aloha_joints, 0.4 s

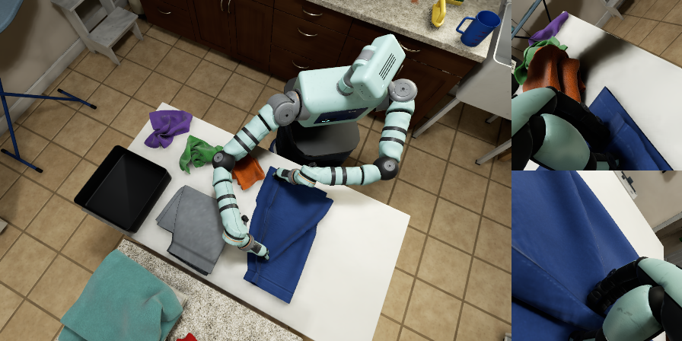R joints 46 66 -19 76 117 -82 -28, 592 -399 822, 7 -5 -100, 58 82 0, 32, tips 13 17 105, 18 62 105, 3 62 105. L joints 98 0 -78 80 115 -62 -16, 294 -249 816, 0 0 -100, 57 82 0, 16, tips 13 -25 105, 18 -53 106, 3 -53 106. Torso joints 158. Base. Camera 715 -440 2014, -37 6 -93, 14 99 1
[1.707, 0.004, -1.365, 1.396, 2.007, -1.078, -0.277, 0.19, 0.013, -0.025, 0.105, 0.018, -0.053, 0.106, 0.003, -0.053, 0.106, 0.799, 1.158, -0.327, 1.330, 2.037, -1.428, -0.493, 0.40, 0.013, 0.017, 0.105, 0.018, 0.062, 0.105, 0.003, 0.062, 0.105, 0.158, 0.000, 0.000, 0.000]

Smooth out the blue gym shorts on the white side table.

[1.704, 0.001, -1.366, 1.391, 2.007, -1.078, -0.281, 0.00, 0.013, -0.032, 0.105, 0.018, -0.043, 0.105, 0.003, -0.044, 0.105, 0.800, 1.157, -0.328, 1.329, 2.037, -1.429, -0.493, 0.25, 0.012, 0.023, 0.105, 0.018, 0.055, 0.105, 0.003, 0.054, 0.105, 0.158, 0.000, 0.000, 0.000]
